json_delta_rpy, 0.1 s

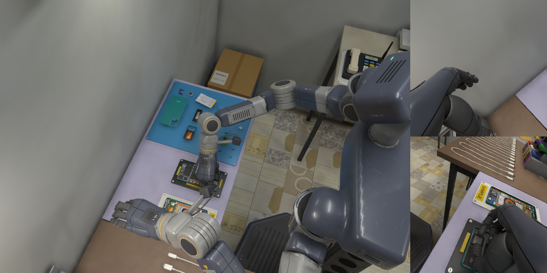R 400 66 830, -27 -5 -96, -15 99 0, 6, tips 18 31 107, 18 61 108, 6 45 65, -10 42 58, -22 41 52. L 452 390 1157, 26 0 -97, -97 0 -26, 96, tips 15 12 123, 21 -106 124, 4 -106 125, -12 -107 122, -28 -104 102. Base. Camera 195 613 2029, 23 -50 -84, -88 -48 4

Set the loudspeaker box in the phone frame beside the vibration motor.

{"right": {"position": {"x": 0.3, "y": 0.5, "z": -1.0}, "grip": 0.00}}
